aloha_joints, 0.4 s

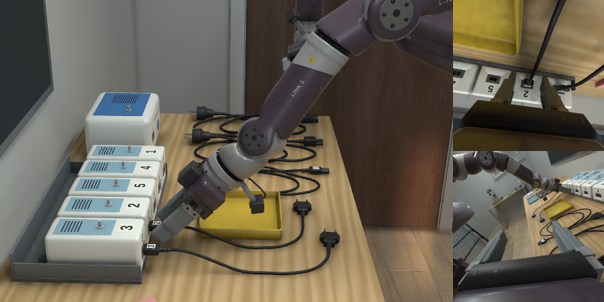R joints 71 46 52 82 -135 -81 -162, 256 -274 178, 44 89 -14, 82 -46 -33, 94. L joints -13 82 13 50 -40 -13 32, 687 6 42, 64 -30 -71, 42 91 0, 51. Torso joints 807. Camera 999 989 622, -36 -84 -40, -92 39 1
[-0.235, 1.432, 0.231, 0.869, -0.702, -0.220, 0.553, 0.54, 1.244, 0.810, 0.913, 1.436, -2.348, -1.419, -2.819, 1.00, 0.807]

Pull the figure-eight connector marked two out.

[-0.235, 1.487, 0.184, 0.841, -0.741, -0.210, 0.593, 0.54, 1.244, 0.811, 0.912, 1.435, -2.349, -1.420, -2.819, 1.00, 0.807]
